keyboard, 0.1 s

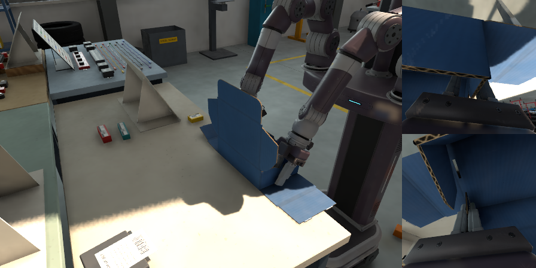R 88 561 884, -34 93 -15, 42 0 -91, 6. L 215 579 682, -46 85 -24, 45 -1 -89, 33. Base. Camera 1404, -2 52 86, 100 3 0

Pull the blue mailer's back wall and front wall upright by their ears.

R> x6 L> d1 z6
